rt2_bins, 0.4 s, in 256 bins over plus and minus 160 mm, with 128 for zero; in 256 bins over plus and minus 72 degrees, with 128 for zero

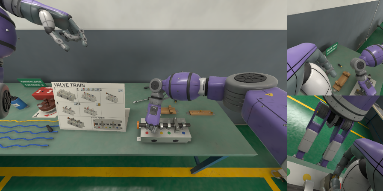R 374 -55 108, -4 1 -100, -96 29 4, 0, tips 18 36 106, 19 55 108, 7 44 65, -10 41 58. L 462 223 487, -41 -49 -77, -77 64 0, 25, tips 15 -19 125, 15 -75 125, 6 -43 74, -10 -40 66. Base. Head 0 42. Camera 117 0 575, 74 0 -67, 0 -100 0

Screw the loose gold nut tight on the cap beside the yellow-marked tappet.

0 129 127 128 128 128 55 254 128 128 128 128 128 128 128 129 125 128 129 127 128 128 128 128 128 128 189 128 128 128 128 128 128 128 128 128 128 128 128 128 128 128 128 128
